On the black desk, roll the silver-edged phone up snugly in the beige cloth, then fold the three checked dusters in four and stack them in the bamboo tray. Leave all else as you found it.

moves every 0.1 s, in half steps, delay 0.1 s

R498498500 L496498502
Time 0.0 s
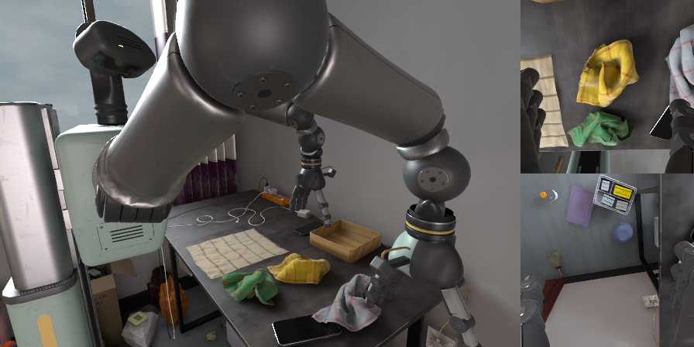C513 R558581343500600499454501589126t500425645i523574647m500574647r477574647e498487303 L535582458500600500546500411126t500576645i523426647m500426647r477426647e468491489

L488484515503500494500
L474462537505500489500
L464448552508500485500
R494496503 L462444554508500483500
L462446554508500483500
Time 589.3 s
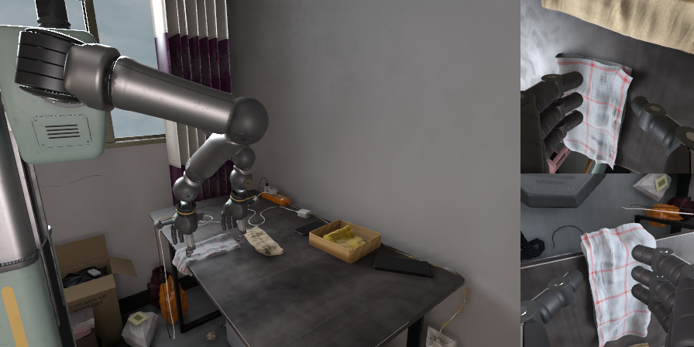C513 R432611471481594530448465578049t500465645i523533646m500533647r477533647e491506403 L470611498481594528552534422049t500534645i523467647m500467646r477467646e438499512

R498478498 L498478500
hold
hold
hold
R500496498498498498500 L494496501500498498500t500503500i500497500m500497500r500497500e500492504
R503492492498494496500 L490490503498494496500t500505500i500495500m500495500r500495500e498482514
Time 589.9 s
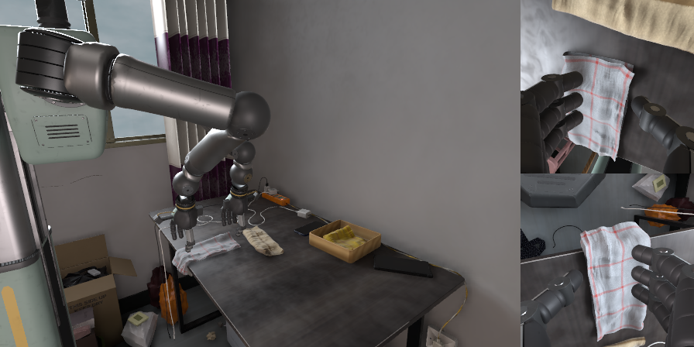C513 R432608470481594529448465578049t500465645i523533646m500533647r477533647e491504403 L470609498481594528552534422049t500534645i523467647m500467646r477467646e438496513

R505486489497488494500 L485484506495488493500i500495500e497474528
R508484483497484494500 L479482510493484493500e489476543
R508482479495480491500 L474480513493480491500
R511478477495478489500 L470478513491476489500
R513476473495474487500e505458513 L466474512489474487500
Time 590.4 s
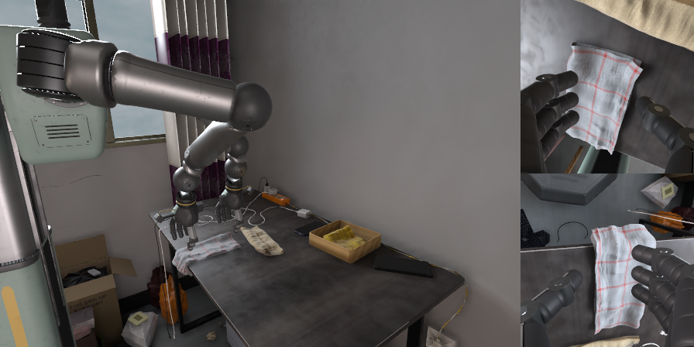C513 R434604466484596524435471571049t500465645i523533646m500533647r477533647e493497404 L465604500484596521565526428058t500539645i523462647m500463646r477463646e434490527

R515474472493472487500 L464474512489472487500
R513476471493472487500 L465476510487470487500
R513480471493472487500 L465478506487470487500
R513484473493472487500 L466484500489472487500
R513486471493472487500t500498500i500502500m500502500r500502500 L466486496489470487500t500502500i500499500m500498500r500498500
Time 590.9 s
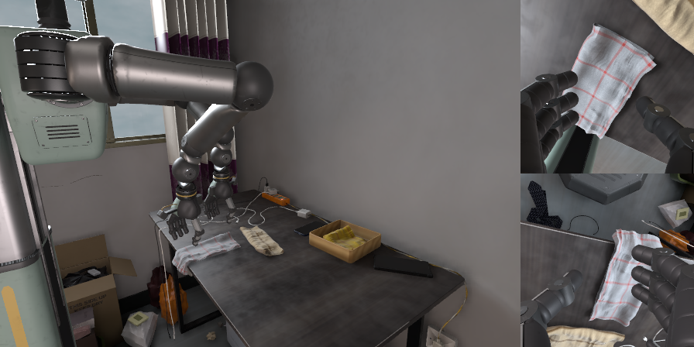C513 R439599458490598515417483553049t500465645i523533646m500533647r477533647e494487407 L456598502493599507584510447058t500539645i523462647m500463646r477463646e421488545

R513492471495472487500t500495500i500505500m500505500r500505500 L467492492489470487500t500505500i500495500m500495500r500495500e450518549
R511496475499472488500m500505500 L469496490493472487500t500509500i500492500m500492500r500491500
R511498473503470488500 L467500486498470486500t500511500i500489500m500489500r500489500
R513498473507468491500e510500463 L468498482500470486500t500512500i500488500m500488500r500488500
R513498471507468493500e512512447 L466500482500468486500
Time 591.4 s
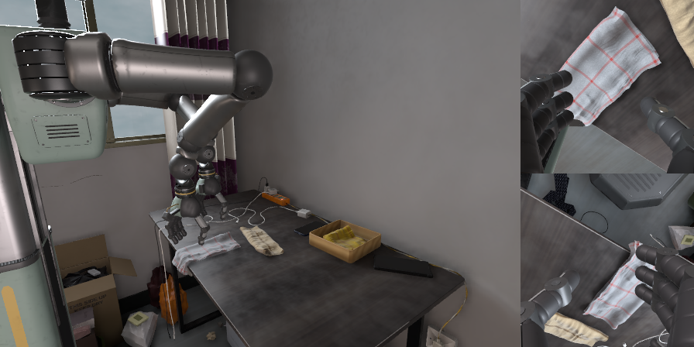C513 R443597451497599513404494527058t500461645i523537646m500537647r477537646e494484405 L448597499506600501596495473076t500547645i523454647m500454647r477453646e411492554

R511500471507470493500e510516445 L468500482502468486500
R509500475507470493500e508518445 L466500480502470486500
R511498477507468491500e507524436 L464500480502470486500
R511498477507468491500e504528430 L464502480502470486500
R511500475509470491500e500522426 L464504478502470486500
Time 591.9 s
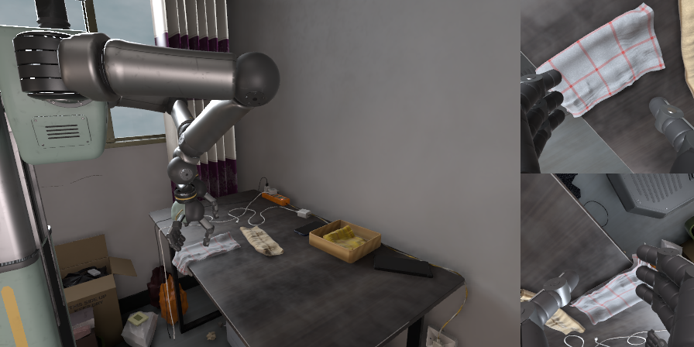C513 R446597445500598519400500497059t500461645i523537646m500537647r477537646e497489388 L439597494518598506598482501089t500554645i523447647m500447647r477447646e410496554

R511500475509468493500e496514427 L462504478502468486500
R511498477507468493500e494514429 L464504476501468488500e539512460
R510498479507468491500e490518424 L463506474502468486500e559504440
R510500479507470491500e488512430 L463506474502470486500e569500423
R508500479507470493500 L465506474501470488500e569502409
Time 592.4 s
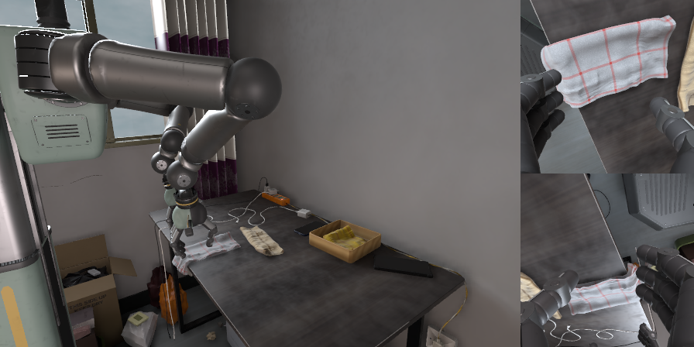C513 R450597439500597526406509468059t500461645i523537646m500537647r477537646e495494368 L430599488528595514591469529089t500554645i523447647m500447647r477447646e422500541

R506498481507472493500e485506440 L466506476501472488500e564504399
R506498487507476493500e482514442 L470506477501476490500e559496390
R503500488505482494500e485512454 L474506481501480492500e553484391
R501500492502486496500 L481504488501484494500e536482412
R500498496502490498500 L487502492500488496500e522484432
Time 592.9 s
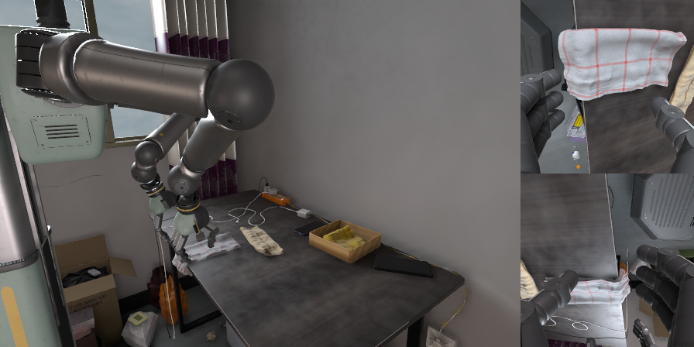C513 R452597434500595531415516449059t500461645i523537646m500537647r477537646e491496356 L423601482534592521579460547089t500554645i523447647m500447647r477447646e438498513

L490502497500494498500e512490465
Le503496492
hold
hold
L498506502498500498500t500501500i500499500m500499500r500499500
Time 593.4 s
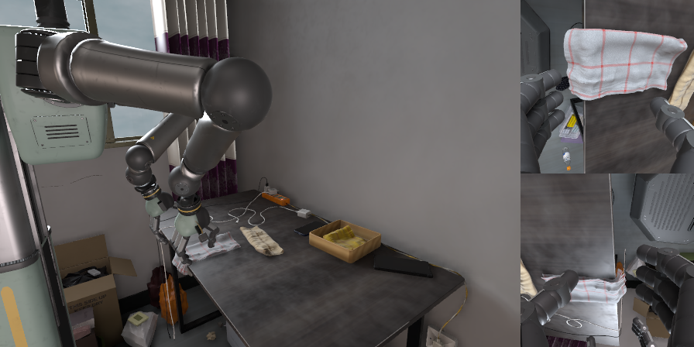C513 R452597434499595532417517447059t500461645i523537646m500537647r477537646e491495354 L422601481534591522576459550089t500554645i523447647m500447647r477447646e439497508

L496514502494498497500e495502509
L494524503490498497500e491504523
L495532506489500495500
L493538505487498494500
L493538505485498494500e463520576
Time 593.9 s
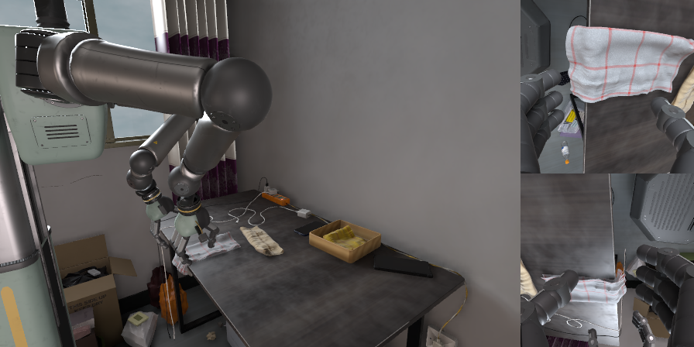C513 R452597434499595532417517447059t500461645i523537646m500537647r477537646e491495354 L421608482537591516574460554090t500555645i523446647m500446647r477446646e436501516

L494538503485498492500e455520592
L494538501487498492500e443524598
L496536500497498490500e446548570
L494536497506498485500e457568523
L491538493510498485500e466574494
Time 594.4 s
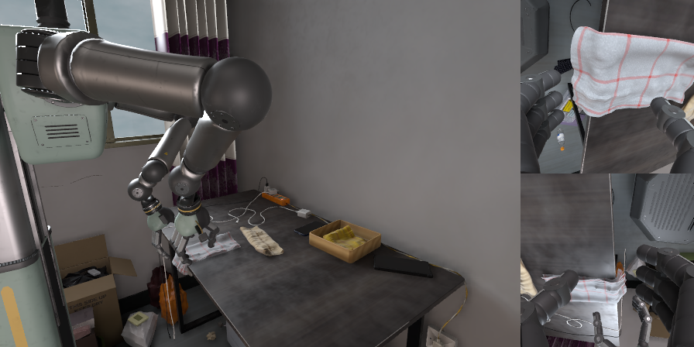C513 R452597434499595532417517447059t500461645i523537646m500537647r477537646e491495354 L421619483544589511570458558090t500555645i523446647m500446647r477446646e422513534

L491538493512496483500e468574482
L493536493514498483500e469572474
L493534495514498483500
L496530498512498483500
L502524502512500485500
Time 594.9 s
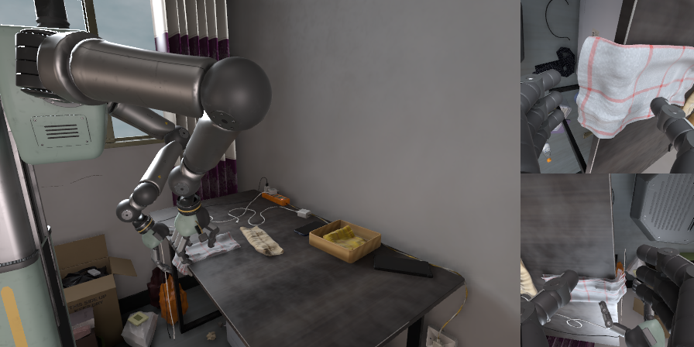C513 R452597434499595532417517447059t500461645i523537646m500537647r477537646e491495354 L419629482556579523561441554091t500555645i523446647m500446647r477446646e413532528

L504518502512500487500
L504512502507500491500
hold
hold
hold
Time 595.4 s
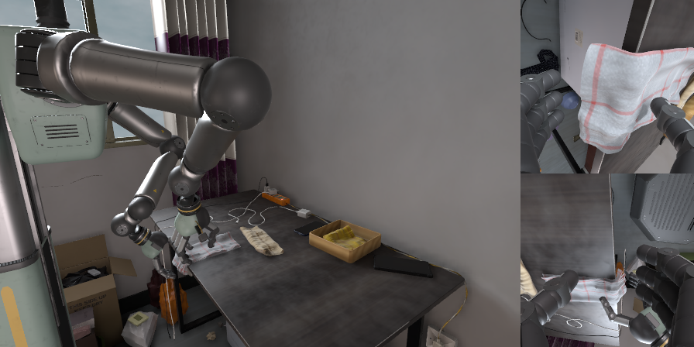C513 R452597434499595532417517447059t500461645i523537646m500537647r477537646e491495354 L421632482563573528556433549091t500555645i523446647m500446647r477446646e412536524

hold
hold
L498500502
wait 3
L506500505t500503500i500498500m500498500r500498500
L513502510
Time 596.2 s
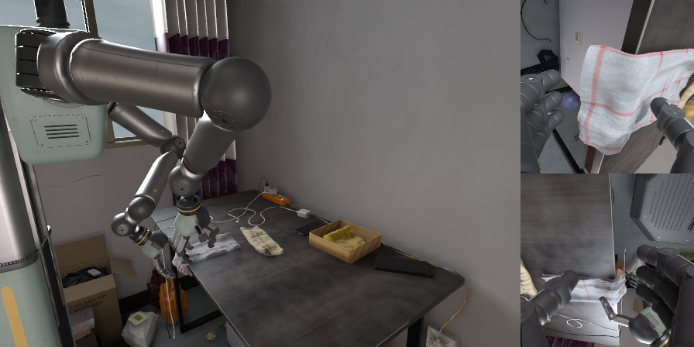C513 R452597434499595532417517447059t500461645i523537646m500537647r477537646e491495354 L421632483563573528556433549091t500555645i523446647m500446647r477446646e412535524

L519502512m500498500
L521500514502500498500
L520498516
L521496514500500500500
L519494512
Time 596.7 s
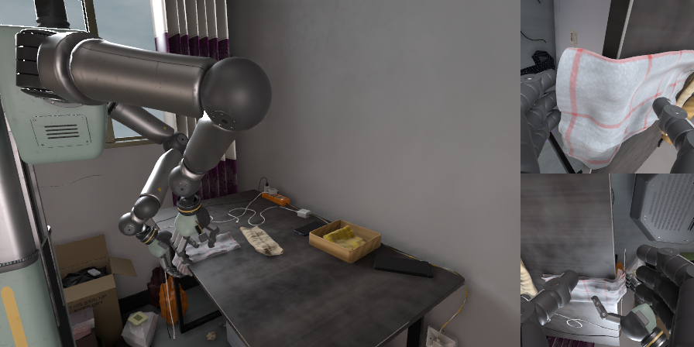C513 R452597434499595532417517447059t500461645i523537646m500537647r477537646e491495354 L426633487563572528555432549095t500557645i523445647m500444647r477445646e417531523

L513492508t500497500i500501500m500502500r500502500
L506490505t500494500i500504500m500505500r500506500
L500486502
L496484500i500504500m500505500r500506500
L494484497i500504500m500505500r500506500
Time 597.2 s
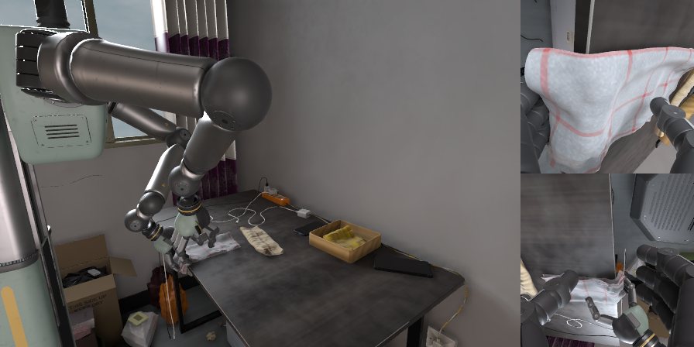C513 R452597434499595532417517447059t500461645i523537646m500537647r477537646e491495354 L429630488563572528556433549086t500553645i523448647m500449647r477450646e418529526

L491486495500500502500i500504500m500505500r500506500
L489488493t500498499i500505500m500505500r500505500
L487488492500500504500t500497499i500505500m500505500r500505500
L489486493499500506500t500496500i500505500m500505500r500501500
L493486495499500506500t500496500i500505500m500505500
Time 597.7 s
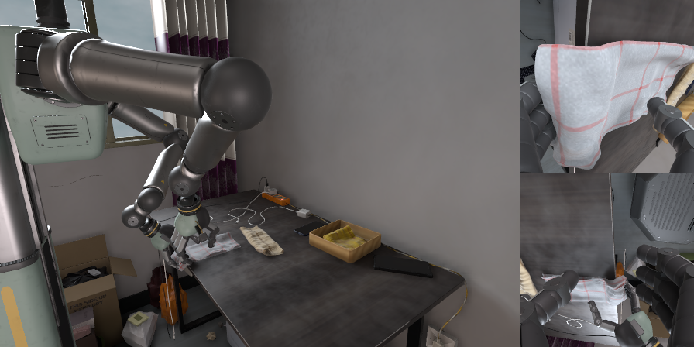C513 R452597434499595532417517447059t500461645i523537646m500537647r477537646e491495354 L427627486561574528558435549077t500550645i523454647m500455647r477456646e412531531

L494486495499502506500t500496500i500505500m500505500r500499500
L496486496499502506500t500496500i500505500m500505500
L496488496499500506500t500496500i500505500m500505500
L496490496499500508500t500496500i500505500m500505500
L496490498499500510500t500495500i500505500m500505500
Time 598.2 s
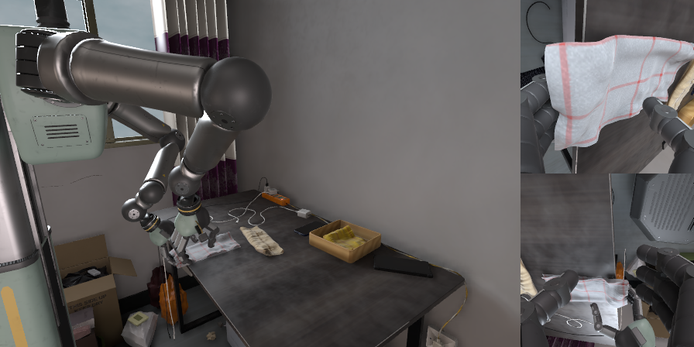C513 R452597434499595532417517447059t500461645i523537646m500537647r477537646e491495354 L426624485556578527562439549065t500545645i523461647m500462647r477455646e406532537

L498490498499500510500t500495500i500505500m500505500
L498492498499502510500t500495500i500505500m500505500
L498492498501502510500t500495500i500505500m500505500
L498494498501500510500t500495500i500505500m500505500
L496496498499500510500t500495500i500505500m500505500
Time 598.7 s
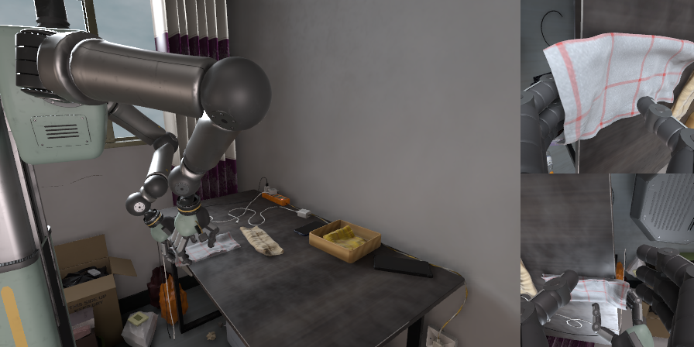C513 R452597434499595532417517447059t500461645i523537646m500537647r477537646e491495354 L426622484548584526568446549052t500539645i523468647m500469647r477455646e394537541

L498494498499502508500t500495500i500505500m500505500
L498496498499500508500t500495500i500506500m500505500
L498498498499500508500t500495500i500506500m500505500
L498498498499500508500t500495500i500506500m500505500
L496500498499500506500t500495500i500506500m500505500e456522495
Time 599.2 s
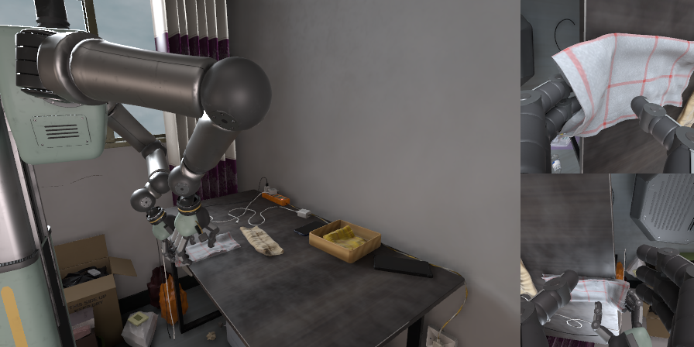C513 R452597434499595532417517447059t500461645i523537646m500537647r477537646e491495354 L426621484540588525573452549039t500533645i523475647m500476647r477455646e383544541

L494502497t500495500i500506500m500505500e474510499
L494500497t500495500i500506500m500505500e496500500
L494500497500502500500t500495500i500506500m500505500e506496499
L494500495t500495500i500506500m500505500e506498499
L494502497t500495500i500506500m500505500e504496498
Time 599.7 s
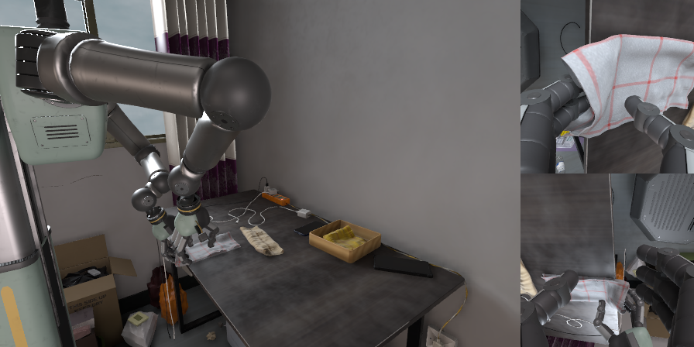C513 R452597434499595532417517447059t500461645i523537646m500537647r477537646e491495354 L424622483538589525575454549025t500526645i523484647m500483647r477455646e379545541

L492502497t500495500i500506500m500505500e504498498
L492502497t500495500i500506500m500505500e504498498
L494500497t500495500i500506500m500505500e504500498
L494500497t500495500i500506499m500505500e502498498
L494502495t500495500i500506499m500505500e502498498
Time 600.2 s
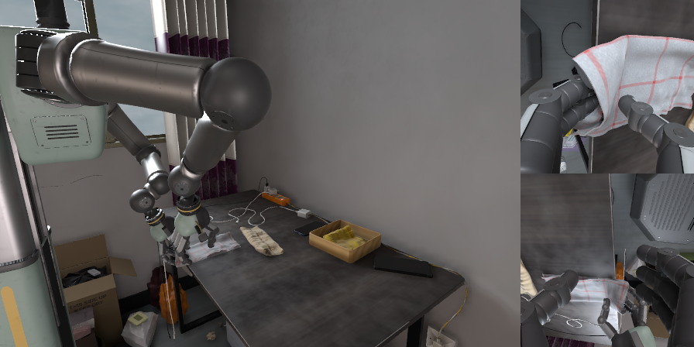C513 R452597434499595532417517447059t500461645i523537646m500537647r477537646e491495354 L423623482538589525574454549012t500519645i523492647m500490647r477455646e380545540

L494502497t500495500i500506500m500506500e504498498
L494502497t500495500i500505500m500506500e504498498
Lt500495500m500506500e502498498
Lt500495500
Lt500494500m500504499
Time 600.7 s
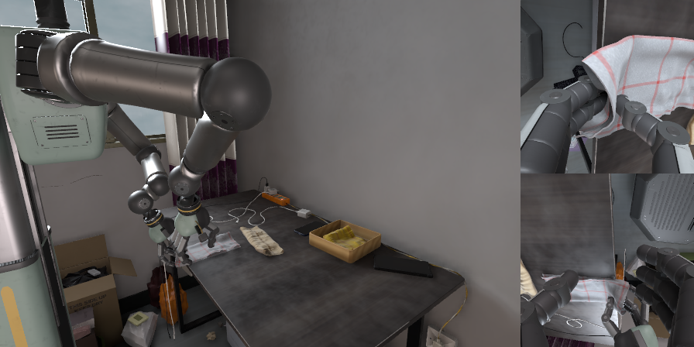C513 R452597434499595532417517447059t500461645i523537646m500537647r477537646e491495354 L422623482538589525574454549000t500514646i523499647m500496648r477455646e381545540

Lt500493499
Lt500496498r500501500
Lt500493497i500503499m500507497r500504500
Lt500491496i500504499m500509497r500505500
hold
Li500502499
Lt500491496
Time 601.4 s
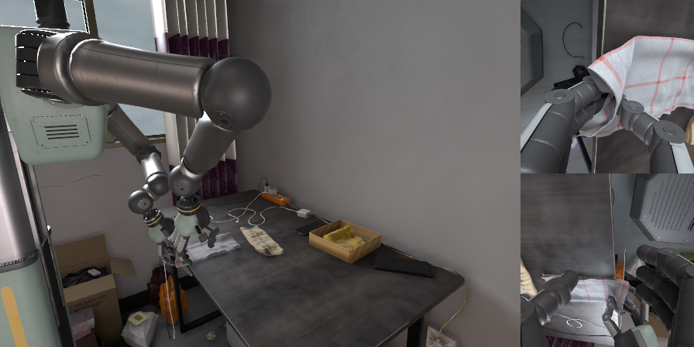C513 R452597434499595532417517447059t500461645i523537646m500537647r477537646e491495354 L422623482538589525575454549000t500512646i523503645m500495649r477460646e381545540

Lr500501500
hold
L498496500t500490496i500501500m500509496r500501500
L496492500r500501500
L494488495498500502500
L493486495498498504500
L491482493497498506500r500501500e427530486
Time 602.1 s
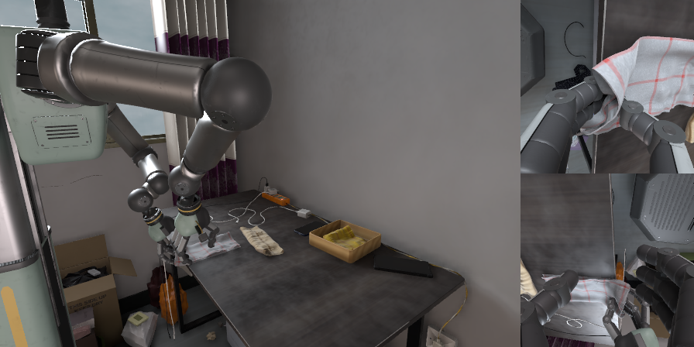C513 R452597434499595532417517447059t500461645i523537646m500537647r477537646e491495354 L421621481536590524575457550000t500512646i523504645m500494649r477461646e373549539

L489478493495500506500e420526479
L489474495495500506500e411530468
L489474495495500506500
L487472492495500507500
L487470492495500507500
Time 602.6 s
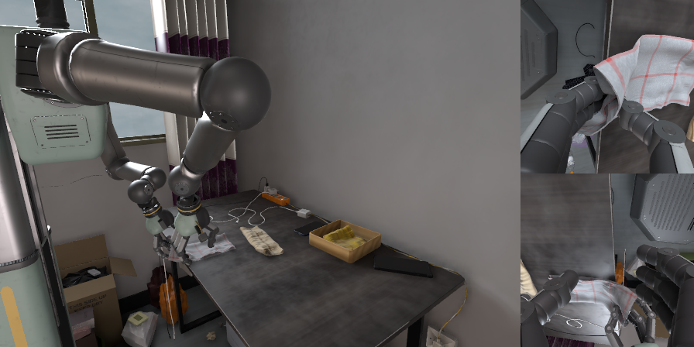C513 R452597434499595532417517447059t500461645i523537646m500537647r477537646e491495354 L419615479530593519578464552000t500512646i523504645m500494649r477461646e347558527

L485472494495500509500
L487472494495500509500
L485474492495500509500
L485474492495500507500
L485474492495500507500
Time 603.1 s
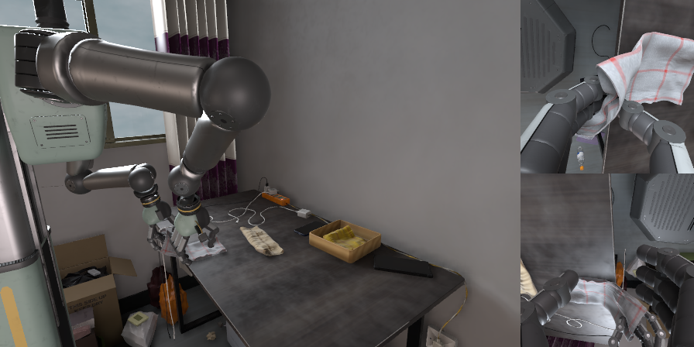C513 R452597434499595532417517447059t500461645i523537646m500537647r477537646e491495354 L414608476520597513581476554000t500512646i523504645m500494649r477461646e327561500

L487474492495500509500
L485478490495500509500
L481484490495500509500
L481490490495500509500
L483496492495500507500
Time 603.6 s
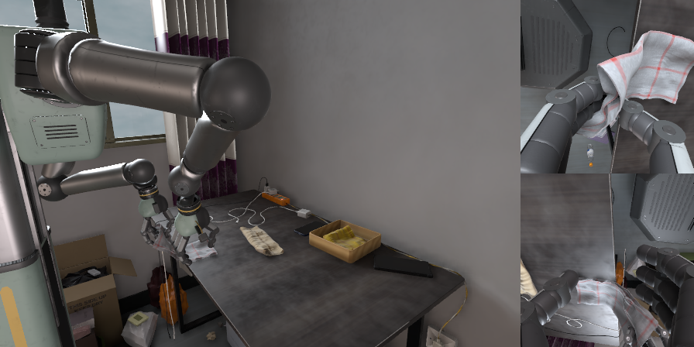C513 R452597434499595532417517447059t500461645i523537646m500537647r477537646e491495354 L410603474512599508582486555000t500511646i523504645m500494649r477461646e321559478

L487500492497500506500
L491500495
L492500497498500502500
hold
hold
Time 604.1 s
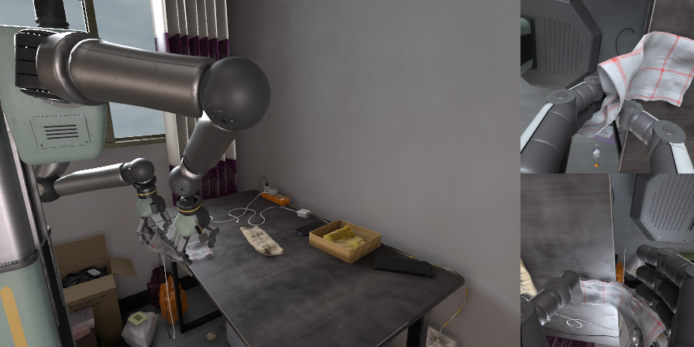C513 R452597434499595532417517447059t500461645i523537646m500537647r477537646e491495354 L408604473509599506583490555000t500511646i523504645m500494649r477461646e320558474

hold
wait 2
Le495504542
L498498500e493504578
Le496502586
Le503500581
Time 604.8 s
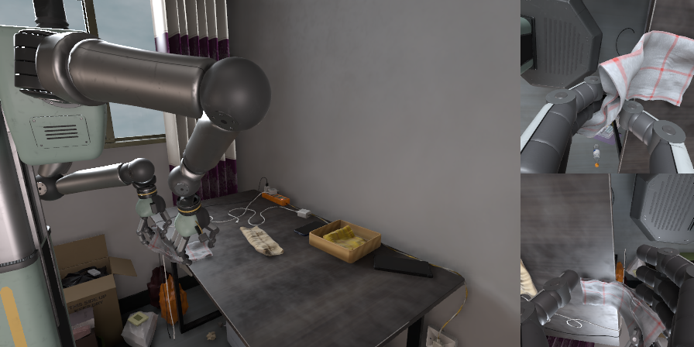C513 R452597434499595532417517447059t500461645i523537646m500537647r477537646e491495354 L408603472508599506583490555000t500511646i523504645m500494649r477461646e319559487

L500500500e509500580
L500500498500500498500e514498574
Le518496572
Le522494569
Le529494564
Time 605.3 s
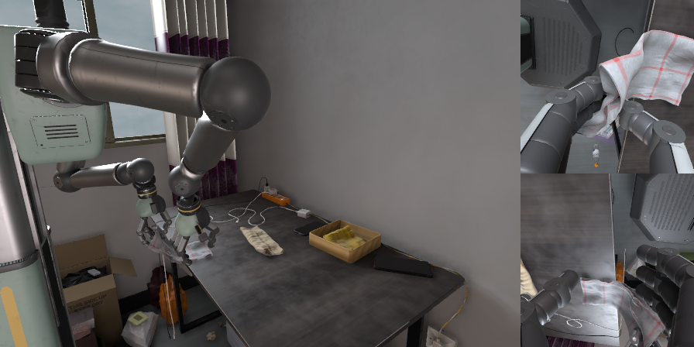C513 R452597434499595532417517447059t500461645i523537646m500537647r477537646e491495354 L409604472509599506583489555000t500511646i523504645m500494649r477461646e323558508

L498498500e533494560
Le538494557
Le542492555
Le545492549
Le549490546
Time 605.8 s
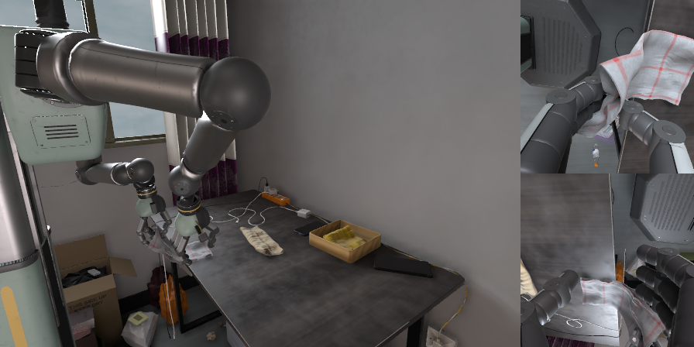C513 R452597434499595532417517447059t500461645i523537646m500537647r477537646e491495354 L408603472509599506583489555000t500511646i523504645m500494649r477461646e334556524

Le554490542
Le556490539
Le557490533
L500498498e559490529
Le564488525
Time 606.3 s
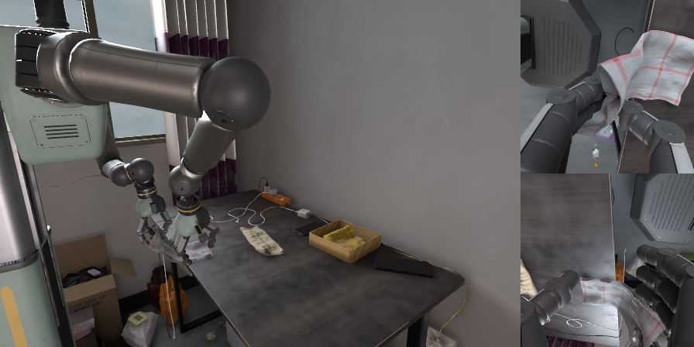C513 R452597434499595532417517447059t500461645i523537646m500537647r477537646e491495354 L408604473509599506583489555000t500511646i523504645m500494649r477461646e349553535

Le566486524
Le568484520
Le567484516
Le542490507
hold
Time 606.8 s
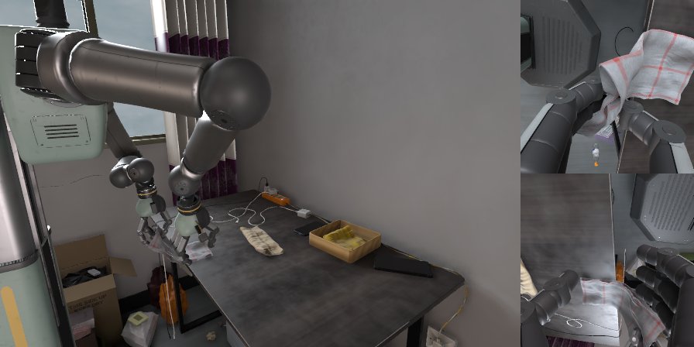C513 R452597434499595532417517447059t500461645i523537646m500537647r477537646e491495354 L409604473509599506583489555000t500511646i523504645m500494649r477461646e365549540

hold
hold
L494498497
L492500497
L492506497498502502500
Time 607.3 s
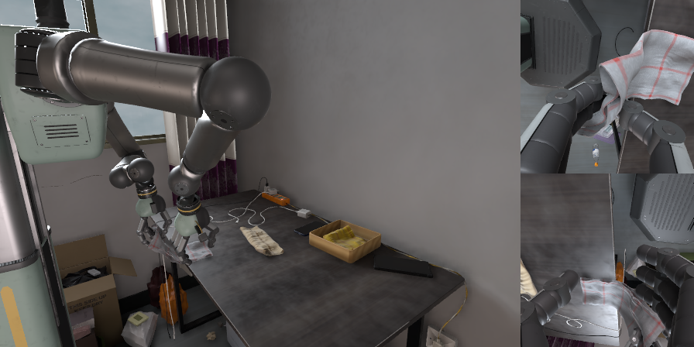C513 R452597434499595532417517447059t500461645i523537646m500537647r477537646e491495354 L408603472509599506583489555000t500511646i523504645m500494649r477461646e366549540

L496512500
L504514502498500502500
L511516507498500502500e474518479
L519514512498502504500e463524472
L522510517497502506500e463524468
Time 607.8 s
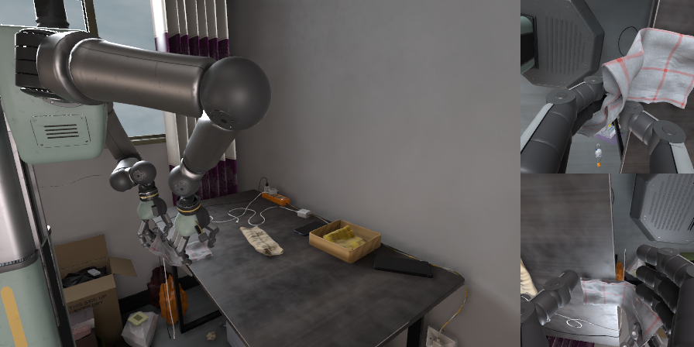C513 R452597434499595532417517447059t500461645i523537646m500537647r477537646e491495354 L409607473506600504584493554000t500511646i523504645m500494649r477461646e359553535

L524506517497502506500e470522464
L524506517497502506500e474520463
L524506517497502506500e480520462
L526504517495502506500e486520462
L526502517495502507500e491520459
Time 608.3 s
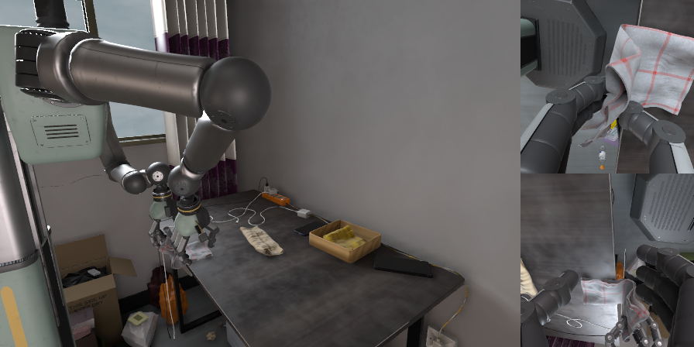C513 R452597434499595532417517447059t500461645i523537646m500537647r477537646e491495354 L417609478500600500585500553000t500511646i523504645m500494649r477461646e352559525

L524504517495502507500e495516459
L526506517495502507500e497518455
L526506515497502508500e492520443
L524508515497502508500e486522428
L522510517495500509500e493520423
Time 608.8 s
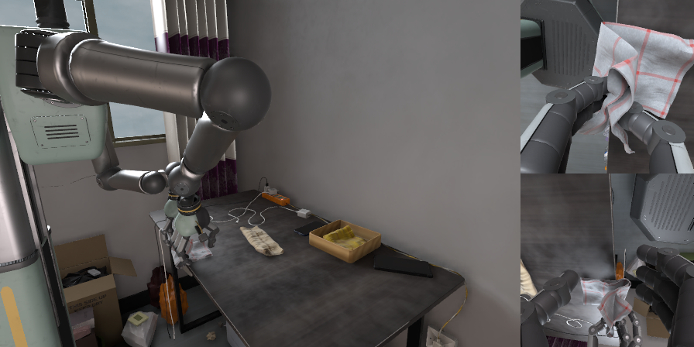C513 R452597434499595532417517447059t500461645i523537646m500537647r477537646e491495354 L425611483491600495586510551000t500511646i523504645m500494649r477461646e350564510

L522514517495500509500e504516426
L524514515495502509500e515512435
L522516515493502511500e527508443
L521518512493500511500e531506453
L519520512495500511500e535502462
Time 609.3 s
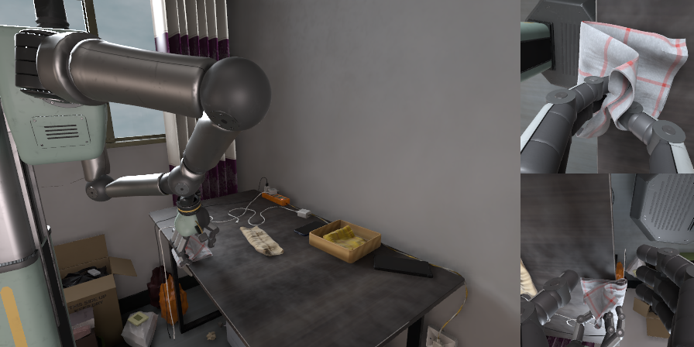C513 R452597434499595532417517447059t500461645i523537646m500537647r477537646e491495354 L431615486481598489584522549000t500511645i523504645m500494649r477461646e354567493

L515518510495500511500e534500470
L511516509493500509500e531500475
L509514507493500507500e528500481
L506510505497500506500e521500488
R498498500 L504506502497500506500e517498492
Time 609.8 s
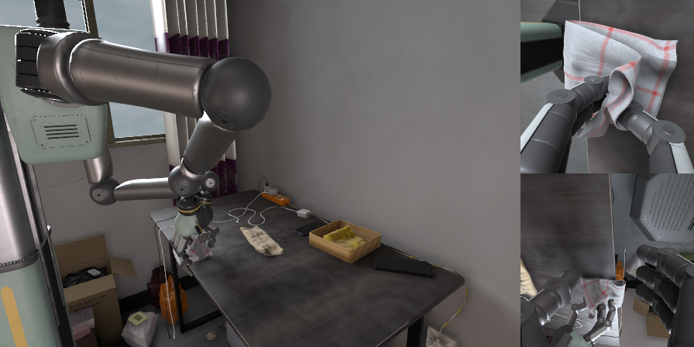C513 R452597434499595532417517447059t500461645i523537646m500537647r477537646e491495354 L434620488472595483582532547000t500511645i523504645m500494649r477461646e362567487

Le511498493
hold
Lt500491496
hold
L498500502
hold
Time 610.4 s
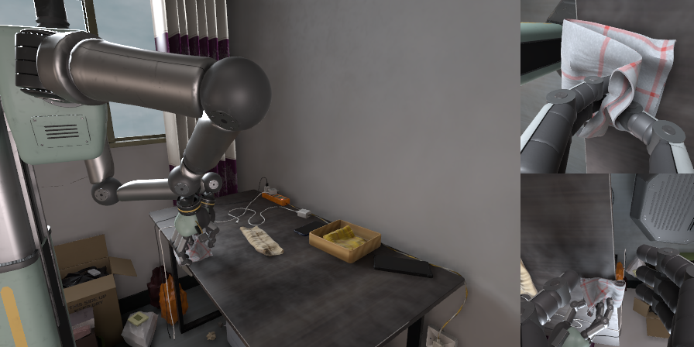C513 R452597434499595532417517447059t500461645i523537646m500537647r477537646e491495354 L435621489470594482581535547000t500511645i523504645m500494649r477461646e363567486

hold
hold
L502502504502496498500
L503504508504492496500
L503506508503494494500e497500492
L504506504503498494500e497500488
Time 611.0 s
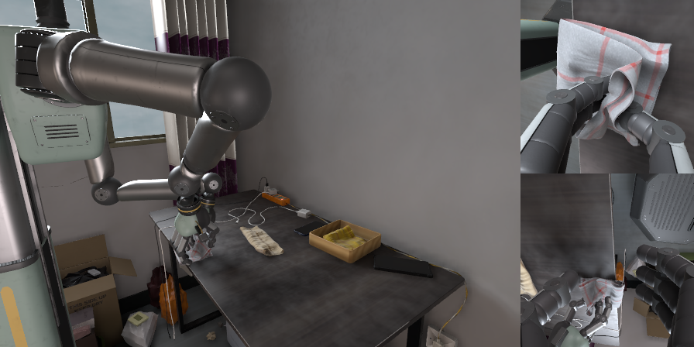C513 R452597434499595532417517447059t500461645i523537646m500537647r477537646e491495354 L436622490473595483580532551000t500511645i523504645m500494649r477461646e363567486

hold
L500500500
L502502502502500496500t500500499i500490502m500500498
L504504504503500492500t500517500i500471503m500481499
L504502504505500491500t500528500i500460501m500469498e491500495
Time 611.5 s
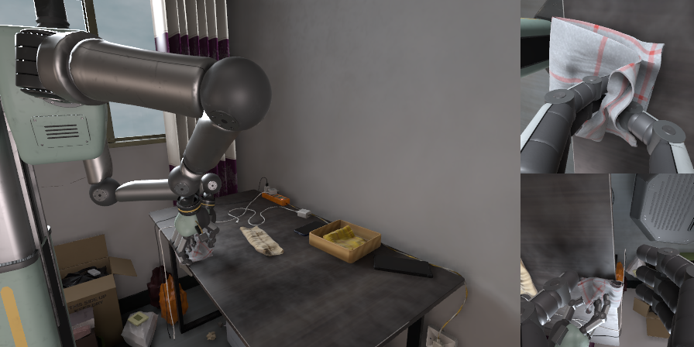C513 R452597434499595532417517447059t500461645i523537646m500537647r477537646e491495354 L437623490477596485581528552004t500513645i523495647m500491648r477461646e362567485

L506498503507500489500t500528500i500468500
L506498503507500489500i500479498m500480498
L504498502507500489500m500491499e484502498
L504498502508500487500
L506498503508500487500i500498500
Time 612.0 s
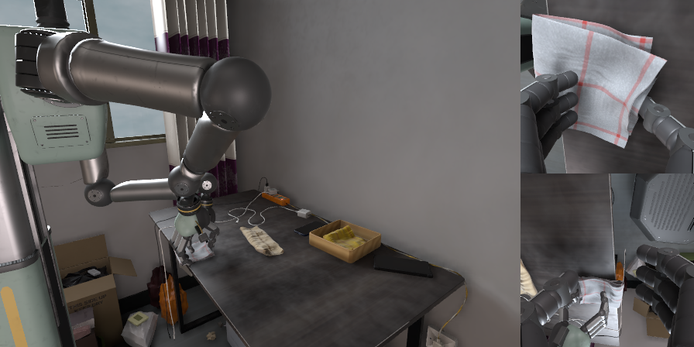C513 R452597434499595532417517447059t500461645i523537646m500537647r477537646e491495354 L439623491488599493584514553061t500540645i523461646m500462647r477461646e357567485

L504498502507500489500
L506496503507500489500
L506496503507500489500e483500504
L506496501505500489500
L504498498505500489500
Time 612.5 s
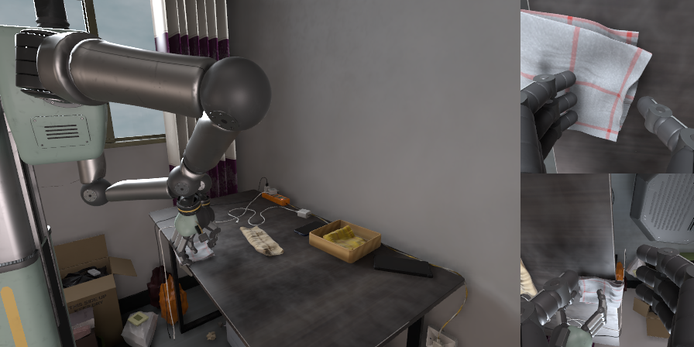C513 R452597434499595532417517447059t500461645i523537646m500537647r477537646e491495354 L442622492498600499584503554061t500541645i523461646m500461647r477461646e353567487

L506498499505500491500
L506496501505500491500
L506496501505500493500
L506498501505500493500
L508496501503500492500
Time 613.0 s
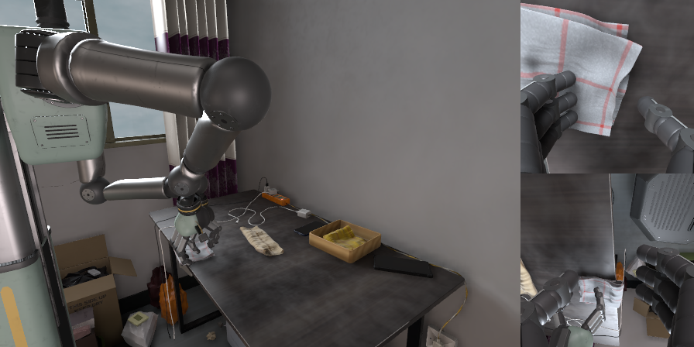C513 R452597434499595532417517447059t500461645i523537646m500537647r477537646e491495354 L444622492506600504584493553061t500541645i523461646m500461647r477461646e350567492

L508496501503500494500
L508496501503500494500
L510496503503500494500
L512496503502500496500
L511498505502500496500
